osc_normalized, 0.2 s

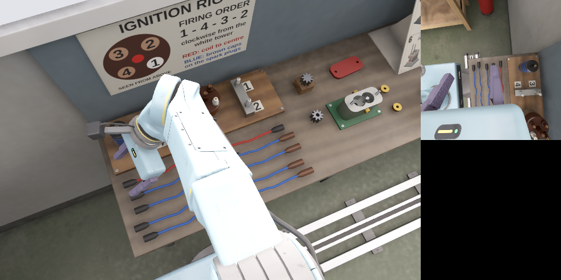R 428 132 329, -1 69 -72, 100 7 6, 72. Base. Camera 190 44 939, 31 -15 -94, -38 -92 2

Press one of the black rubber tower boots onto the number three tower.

[0.013, -0.010, -0.002, 0.029, 0.065, -0.079, -1.00, 0.000, 0.000, 0.000]
